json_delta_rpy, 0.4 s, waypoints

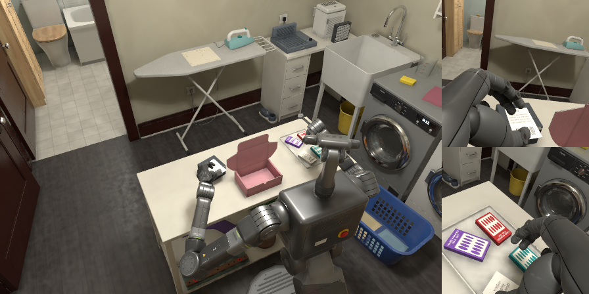R 562 -357 962, 30 16 -94, 45 -89 -1, 68, tips 15 5 125, 24 89 125, 6 88 125, -10 40 66, -21 39 60. L 484 238 1025, 43 -69 -58, -90 -33 -27, 25, tips 15 -27 124, 24 -67 125, 6 -66 125, -10 -40 66, -21 -39 59. Base. Camera -567 607 2209, 68 -26 -68, -38 -92 -2

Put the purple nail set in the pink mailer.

{"right": {"position": {"x": 0.0, "y": 0.3, "z": 0.1}, "rotation": {"roll": -0.1, "pitch": -0.1, "yaw": 0.0}, "thumb": {"thumb_x": 0.1, "thumb_y": 0.1, "thumb_z": 0.0}, "index": {"index_x": 0.0, "index_y": 0.2, "index_z": 0.0}, "middle": {"middle_x": 0.0, "middle_y": 0.4, "middle_z": 0.0}, "ring": {"ring_x": 0.0, "ring_y": 0.0, "ring_z": -0.2}, "little": {"little_x": 0.4, "little_y": -0.7, "little_z": -0.4}}, "left": {"position": {"x": 0.1, "y": 0.4, "z": -0.1}, "rotation": {"roll": -0.1, "pitch": 0.0, "yaw": 0.0}, "grip": 0.25, "thumb": {"thumb_x": 0.2, "thumb_y": 0.2, "thumb_z": 0.4}, "index": {"index_x": 0.1, "index_y": -0.2, "index_z": 0.0}, "middle": {"middle_x": 0.0, "middle_y": 0.6, "middle_z": 0.0}, "ring": {"ring_x": 0.0, "ring_y": 0.0, "ring_z": 0.1}, "little": {"little_x": 0.2, "little_y": 0.0, "little_z": 0.1}}, "base": {"forward": 21.4, "left": -36.4, "turn_left": 3.1}}
